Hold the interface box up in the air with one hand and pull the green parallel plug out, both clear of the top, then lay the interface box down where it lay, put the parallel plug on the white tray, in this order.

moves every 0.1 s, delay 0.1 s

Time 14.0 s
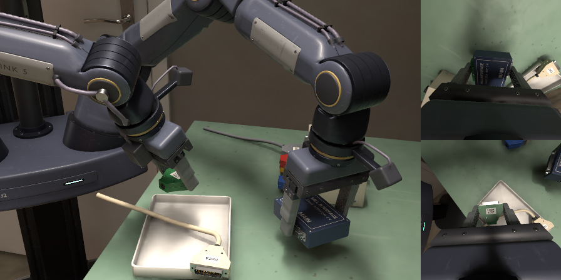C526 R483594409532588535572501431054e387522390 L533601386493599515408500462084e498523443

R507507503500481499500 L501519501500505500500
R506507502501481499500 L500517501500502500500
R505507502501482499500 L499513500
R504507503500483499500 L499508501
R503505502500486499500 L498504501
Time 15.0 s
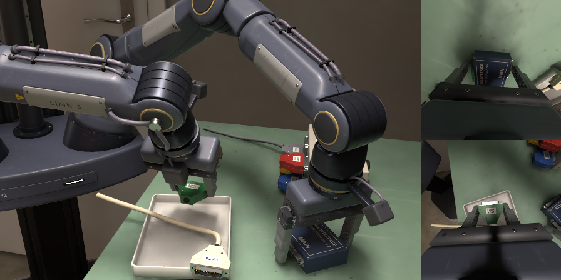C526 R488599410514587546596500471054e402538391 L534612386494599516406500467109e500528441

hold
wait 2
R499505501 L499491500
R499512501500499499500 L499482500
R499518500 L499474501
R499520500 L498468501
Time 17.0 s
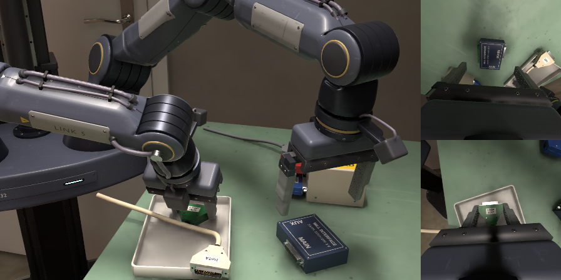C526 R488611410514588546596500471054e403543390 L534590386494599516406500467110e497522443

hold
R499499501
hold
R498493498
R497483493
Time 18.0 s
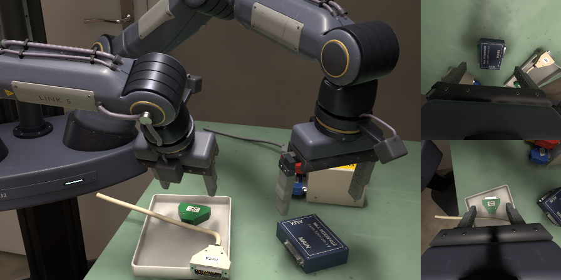C526 R486594405514588546596499471068e401537390 L534590386494599516406500467110e497522443

hold
hold
hold
R499499500
hold
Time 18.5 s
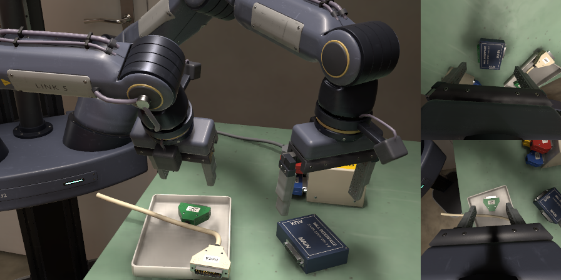C526 R486590404514588546596500471068e401536391 L534591386494599516406500467110e497522443

hold
hold
hold
hold
hold
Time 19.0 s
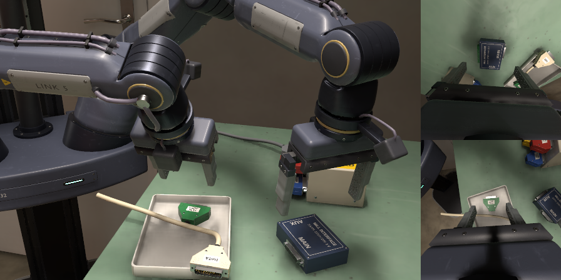C526 R486590404514588546596500471068e401536391 L534590386494599516406500467110e497522443

done
